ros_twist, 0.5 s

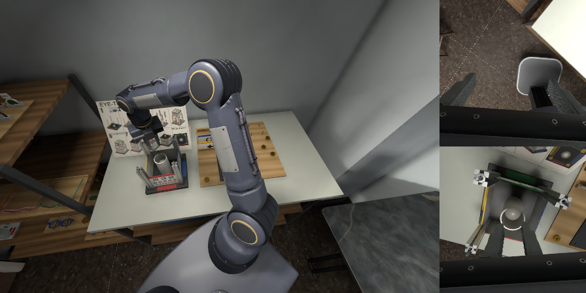R 531 -137 1063, 1 1 -100, -19 -98 -1, 26. L 423 332 1173, 0 0 -100, 0 -100 0, 110. Base. Head -42 52. Camera 29 -50 1602, 45 -41 -79, -67 -74 0

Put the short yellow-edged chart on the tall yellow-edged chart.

right_twist: {linear: {x: -0.052, y: -0.265, z: -0.027}, angular: {x: 0.00, y: 0.00, z: 1.15}}
right_gripper: {position: 0.026}
left_twist: {linear: {x: 0.000, y: -0.001, z: 0.000}, angular: {x: 0.00, y: 0.00, z: 0.00}}
left_gripper: {position: 0.110}
cmd_vel: {linear: {x: 0.000, y: 0.000}, angular: {z: 0.000}}
head: {pan: 0.00, tilt: 0.00}
